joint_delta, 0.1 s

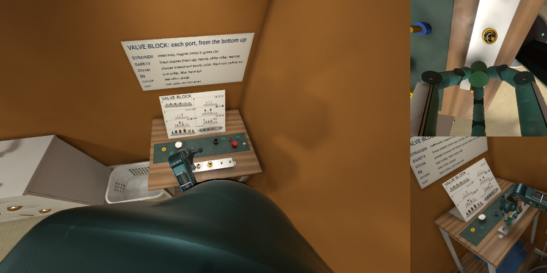R joints -47 -2 112 -21 -76 -149, 337 221 80, -1 0 -100, -97 -25 1, 29, tips 0 -22 151, 20 12 151, -19 11 151. Torso joints 812. Base. Head 20 57. Camera 96 23 844, 51 18 -84, 34 -94 0

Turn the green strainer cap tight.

R455546448346345793485t500516493i479488489m522488488 B500500500
